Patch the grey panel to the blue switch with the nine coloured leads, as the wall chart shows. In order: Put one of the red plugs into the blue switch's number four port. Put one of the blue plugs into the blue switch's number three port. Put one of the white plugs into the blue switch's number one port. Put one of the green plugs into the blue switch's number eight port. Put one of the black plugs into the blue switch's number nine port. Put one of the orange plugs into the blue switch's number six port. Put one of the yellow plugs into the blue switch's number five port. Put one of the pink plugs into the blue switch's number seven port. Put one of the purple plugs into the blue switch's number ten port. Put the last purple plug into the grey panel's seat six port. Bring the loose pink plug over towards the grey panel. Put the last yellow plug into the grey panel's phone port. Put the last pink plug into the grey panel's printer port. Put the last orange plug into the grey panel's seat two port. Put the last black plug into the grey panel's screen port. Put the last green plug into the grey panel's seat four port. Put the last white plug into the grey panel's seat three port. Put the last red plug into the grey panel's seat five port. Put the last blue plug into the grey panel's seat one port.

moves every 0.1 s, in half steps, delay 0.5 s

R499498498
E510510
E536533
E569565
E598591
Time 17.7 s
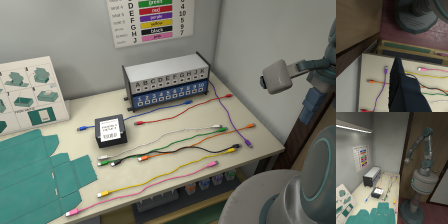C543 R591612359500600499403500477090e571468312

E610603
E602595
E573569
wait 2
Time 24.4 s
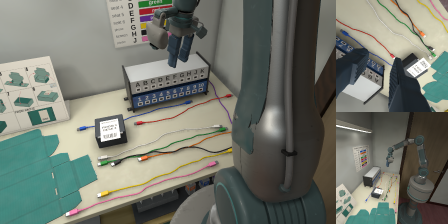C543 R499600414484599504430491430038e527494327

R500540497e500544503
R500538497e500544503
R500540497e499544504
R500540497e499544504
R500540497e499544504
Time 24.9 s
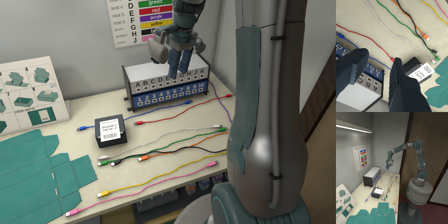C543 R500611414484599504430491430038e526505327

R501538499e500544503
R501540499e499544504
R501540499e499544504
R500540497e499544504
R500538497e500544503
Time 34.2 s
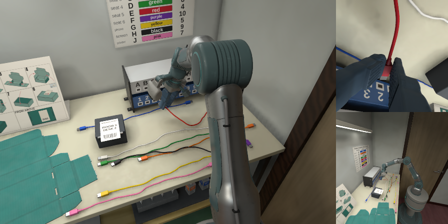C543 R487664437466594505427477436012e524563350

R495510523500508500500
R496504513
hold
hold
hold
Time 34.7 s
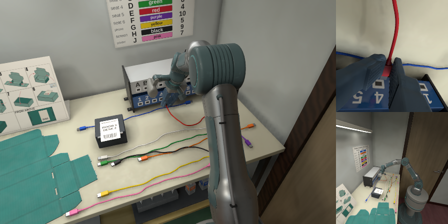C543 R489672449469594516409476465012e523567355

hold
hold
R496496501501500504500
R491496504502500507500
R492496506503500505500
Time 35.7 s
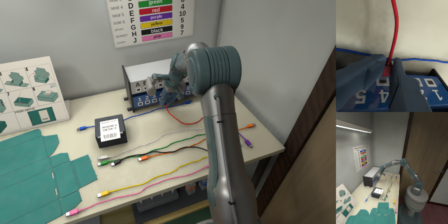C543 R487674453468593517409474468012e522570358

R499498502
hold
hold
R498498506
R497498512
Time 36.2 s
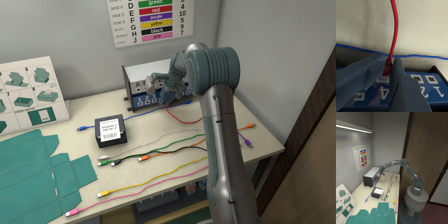C543 R486673455467593517409474468012e522571359

R494498515
R493498517
hold
hold
hold
R494500515
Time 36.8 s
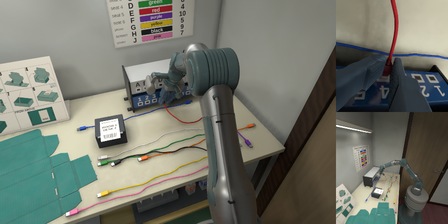C543 R486673456467593517409474468012e522572360

R493500517506502502500
R492500521
R492500523
hold
hold
R497498512
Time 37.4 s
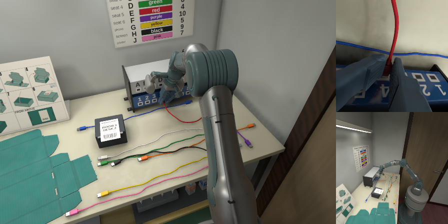C543 R485673456467593516409474468012e522573361

R498498506
R499498502
R501498496502500501500
hold
hold
R501498496500500500510
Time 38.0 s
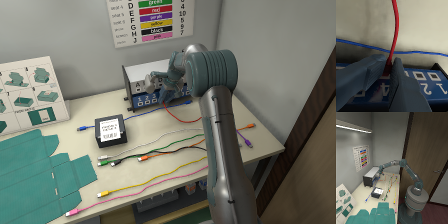C543 R485674457467593517409474468012e521574362

R501498496500500500504
R501494496
R501484496
R502470492
R505452481500496500500
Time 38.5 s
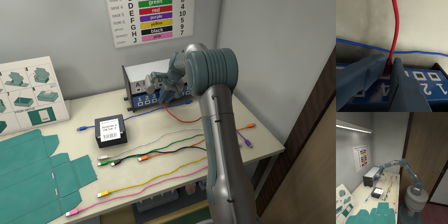C543 R485674457467593518409474467012e522572361

R508438469500490500522
R502428455501480498500
R492424445501474498500
R481424440501468498500
R473428441499466497500
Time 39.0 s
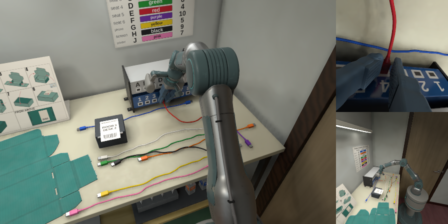C543 R485671456467593518409474467016e522571359

R458440446499464497500
R442452453500464500500
R423466463500464500500
R412480473500464500500
R402494481501464498500
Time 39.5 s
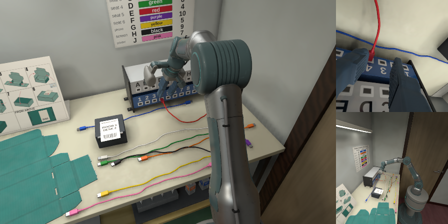C543 R485653445465593513417475451038e523562348

R397502484501464499500
R393506487500466500500
R393506488500466500500
R396504487501466502500
R395504486503466501500
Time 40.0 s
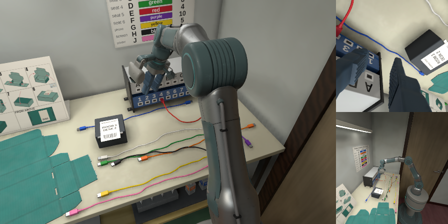C543 R468642434464593501436476426038e518560344

R398508487503466501500
R400514487503466501500
R404526486501466502500
R413538484501464502500
R424556484502464502500
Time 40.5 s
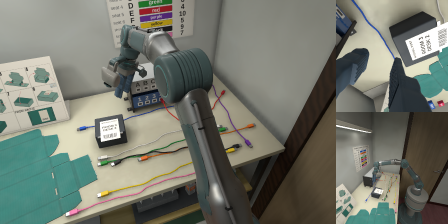C543 R440644431467594491463478410038e503570352

R436568484502466502500
R447576483502468502500
R458576484502470502500
R471560486500476502500
R485540490500484500500
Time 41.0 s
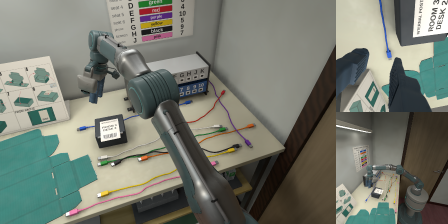C543 R414650427471594482493479402038e486589360

R495518493
hold
hold
hold
hold
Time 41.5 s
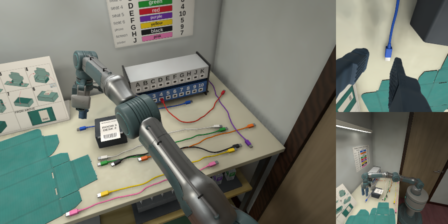C543 R400669424477594476521480404038e474614365

hold
R506514489500494502484
R507530483502490502500
R508536481502488500500
R506536483502490500500
R505534489500494500500
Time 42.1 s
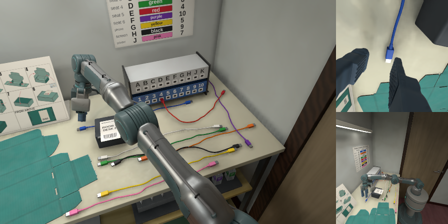C543 R398671424478594475524480405038e472619366

R504524493
R502518499
R502514501
hold
hold
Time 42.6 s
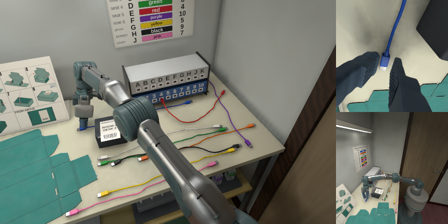C543 R399678421479594474531481407022e473612364

R502506501500500500491
hold
hold
hold
R502506501502500501493
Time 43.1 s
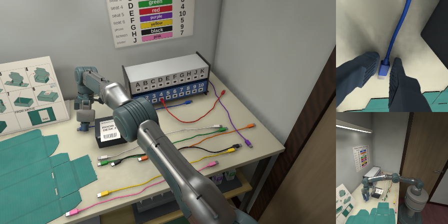C543 R399683420480594473533481407022e472614365

R502506501502500501493
R502506501502500501494
hold
R502496501
R502480501
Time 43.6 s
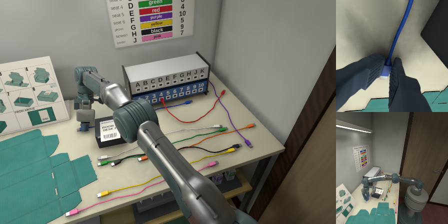C543 R399683420480594473533480408013e472615365

R502462499
R506452495
R506462495
R503480497
hold
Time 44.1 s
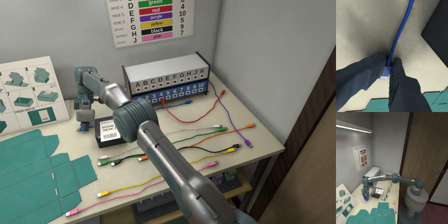C543 R399683421480594474533481407012e472615365

hold
hold
hold
hold
R506496495
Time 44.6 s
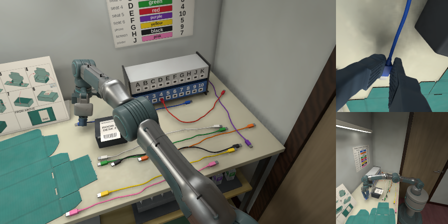C543 R399675421480594474532481407012e473613364

hold
R506496495
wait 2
R506480495
R513458491
R534434483500502500500
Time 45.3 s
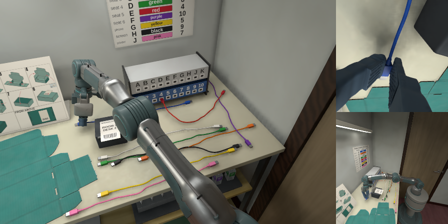C543 R399675420480594474533481407012e473612364

R557424477500504500500
R581432473500508500500
R597452471498508499500
R605464469498510499500
R606468468498510500500
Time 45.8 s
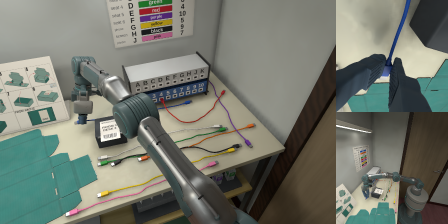C543 R401670420480594474532481407012e474609363

R609472469498510498500
R609476475498512498500
R610486487498518498500
R611498499498522498500
R609514514498526498500
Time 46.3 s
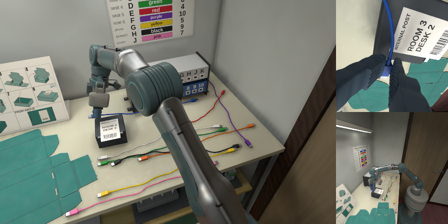C543 R423657413477594475525481405012e489579353

R604526527498530500500
R600532535498534500500
R594532538498536498500
R575528538498538498500
R556526538498538500500
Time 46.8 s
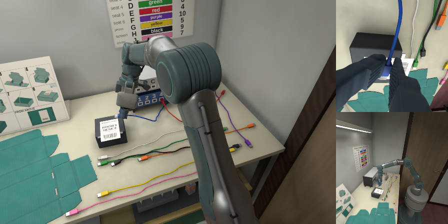C543 R452654409474594478510480403012e507562343

R537520538500538500500
R525516536500538500500
R517512534500538500500
R511512535498538501500
R505510535498538501500
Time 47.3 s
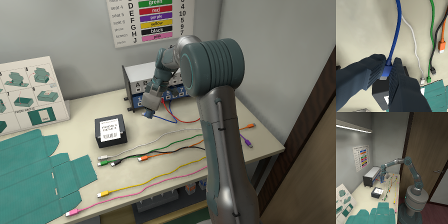C543 R475662419467593485478477405012e518561345

R501510533498538501500
R500508534500536503500
R499508534500536503500
R499508534500538503500
R498508532500538500500
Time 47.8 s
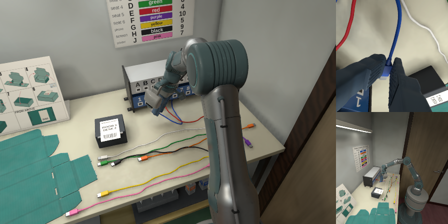C543 R480667429464593496447475419012e521562349

R498508530500534500500
R499506530501532503500
R501506530501530503500
R499506528501526503500
R495506526500518500500
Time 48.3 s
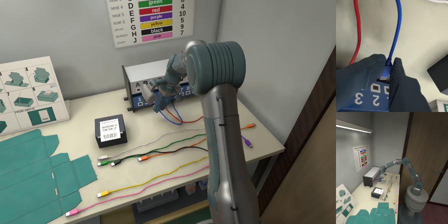C543 R480670438462592507423473442012e521564352

R495506523500508500500
R496502513
R499500504502500501500
R501496498
hold
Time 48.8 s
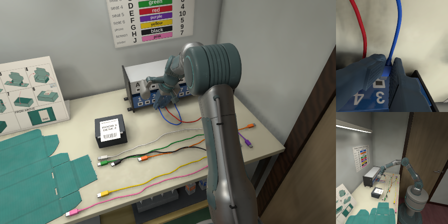C543 R480673447465592517411472465012e520567354

hold
hold
hold
R498498499
hold
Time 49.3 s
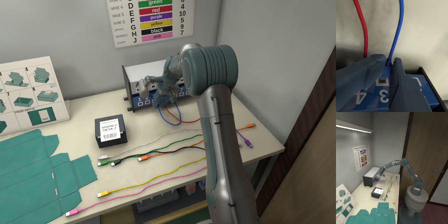C543 R479673449465592518410472467012e520568356

hold
hold
hold
hold
hold
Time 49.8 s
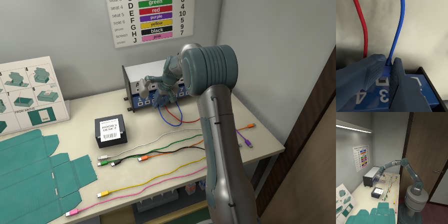C543 R479673449465592518410472467012e520569356

R498498501497502503500
R497496503496502505500
R498498506
R498496506
R496496507
R496496507
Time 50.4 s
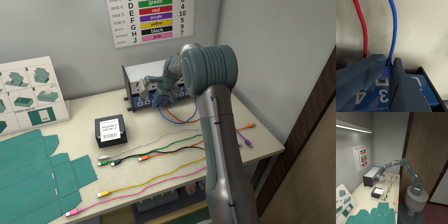C543 R478674449465592518410472467012e519569356

hold
hold
R496498509
R493500519502500501500
R492500523504500501500
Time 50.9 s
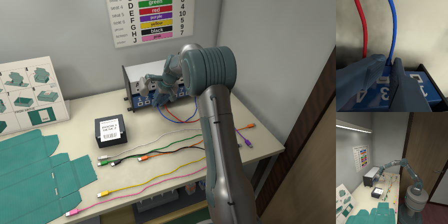C543 R478673451463591517410470468012e519570358

R492500523
R491500525504502501500
R492500521
R493500517
R497500512
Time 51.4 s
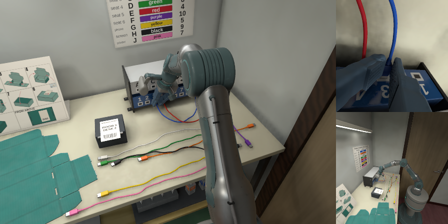C543 R477673452463592516410470468012e519572359

R498500508504500501500
R500500500
R501500498500500500500
hold
hold
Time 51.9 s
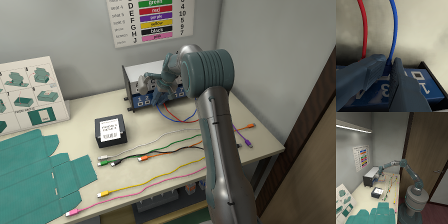C543 R477673453464592516410470468012e519573360

R501500498500500500510
R501498498500500500504
R501496498
R502486499
R507474496
R518458486500508500500
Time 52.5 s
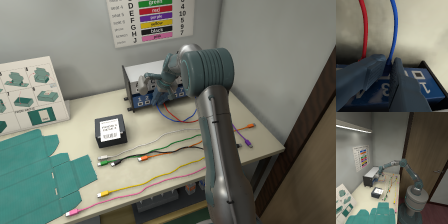C543 R477673454463591517410470468012e519572360

R531456477500516500522
R540464472500526498500
R541476469500532498500
R541484472500536498500
R544486474500538498500
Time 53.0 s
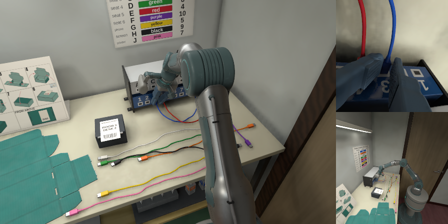C543 R477671453463591517410470468016e519571358

R546490473500538496500
R549492473500536496500
R549494476498536496500
R550496476498538498500
R550500477500538498500
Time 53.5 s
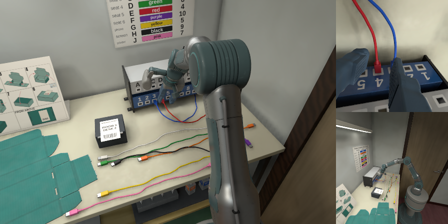C543 R487663447469592525405471490038e523561347

R551502476499538496500
R552502479498538496500
R552504479498538496500
R552502479499536498500
R552504477498536497500
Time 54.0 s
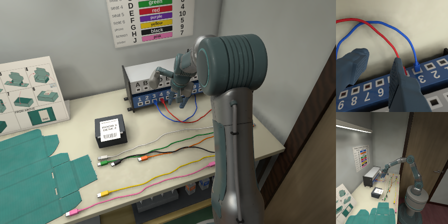C543 R499662441481592533407473523038e526555338

R553504477498538497500
R552506478497538497500
R553506477499538499500
R552508476498538499500
R551508475498538496500
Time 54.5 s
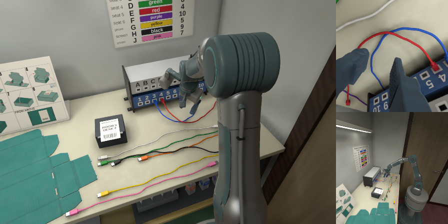C543 R513663435495593536419475554038e528552333

R549510475498538496500
R549510477498538499500
R548512476498538499500
R546514475496536499500
R540514477496532499500
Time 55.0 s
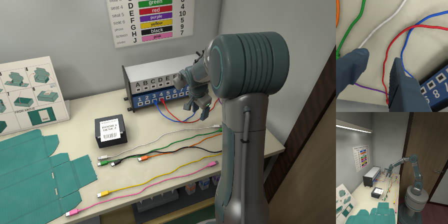C543 R527665430509594534442477578038e530551330

R533510481499526498500
R521506487500518498500
R509502493
hold
hold
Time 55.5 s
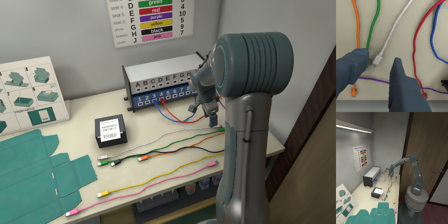C543 R540669424520594526472480594038e531551331

hold
hold
R503512506498506500483
R507528515498512500500
R508538519500514498500
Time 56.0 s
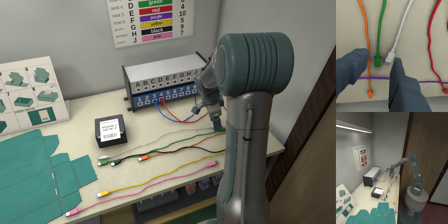C543 R545671421525594523485481597038e532551332

R507538516502514498500
R504534508
R502528502500504500500
R500518498
R500514496
hold
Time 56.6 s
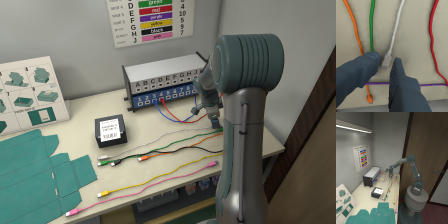C543 R547677425527594520493481598021e532555338

R500504494
R500504494498500500492
hold
hold
hold
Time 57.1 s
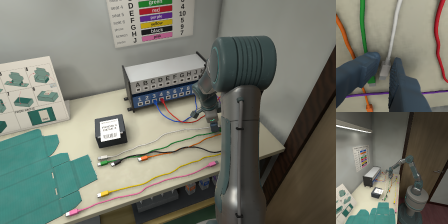C543 R547683426528594519496481598021e532558343

R500504494500500500493
R500504494500500500493
R500504494498500498494
hold
R500496494498500500500
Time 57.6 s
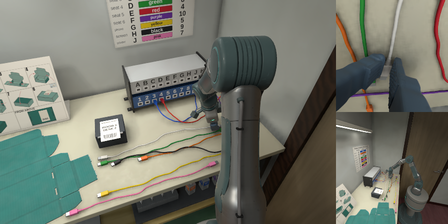C543 R547683426528594519496481598013e532558343

R500478494
R500462496
R498454498
R500464500
hold
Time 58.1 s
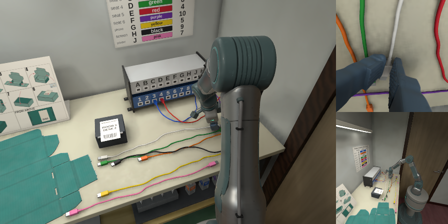C543 R547683426528594520496481598012e532558343

R500494498
hold
hold
hold
R490490500500492500500
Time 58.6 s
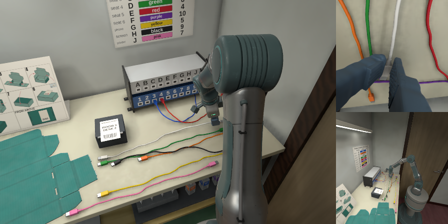C543 R547675425528594519496481598012e532555339

R480480502502484500500
R466466504502476500500
R456458506502468500500
R449456507502462500500
R446458508502462500500
R442464509501462502500
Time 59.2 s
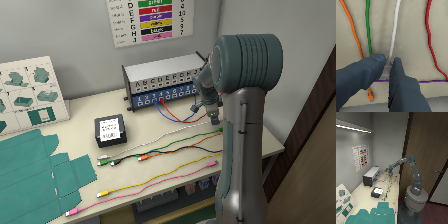C543 R546675425527594519494482598012e532555338

R441470509503460503500
R439476509504460501500
R437478508502460501500
R433484509501460503500
R432492508501462503500
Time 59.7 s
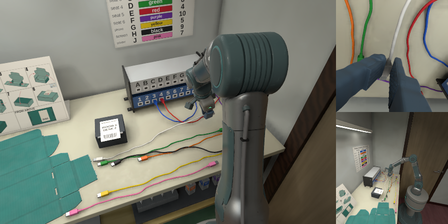C543 R535665427521594528466480592012e530551331

R431498507503462502500
R430500507503460503500
R429500508501460504500
R428500508500460503500
R429500508501460502500
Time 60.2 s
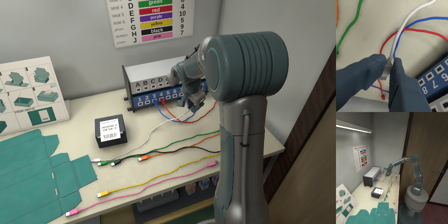C543 R518659430508593535435478573012e527550327

R429502507502460503500
R429502508502460504500
R430502509502460504500
R433506509501460504500
R436510507501460504500
